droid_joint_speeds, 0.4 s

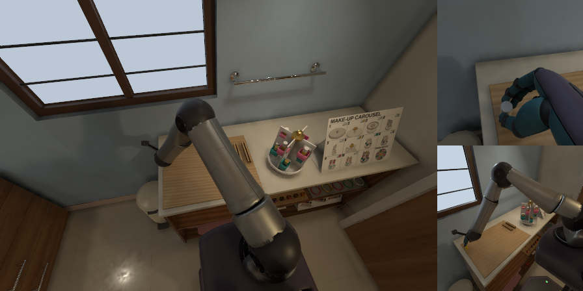R joints -24 65 15 87 63 -34 -4, 620 316 70, 27 42 -87, 84 -54 -1, 14, tips 15 33 124, 24 62 125, 6 61 125, -10 40 61, -21 40 55. Torso joints 794. Base. Head -11 52. Camera 16 141 853, 60 -12 -79, -20 -98 0

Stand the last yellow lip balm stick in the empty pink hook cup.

[0.15, -0.25, -0.02, 0.26, 0.06, 0.05, 0.01, 1.00, 0.000, 0.000, 0.000, 0.000, 0.000, 0.000, 0.000, 0.000, 0.000, 0.000, 0.003, -0.005, -0.002, 0.000, -0.007, 0.000, 0.000, 0.000, 0.000, 0.00, 0.00]
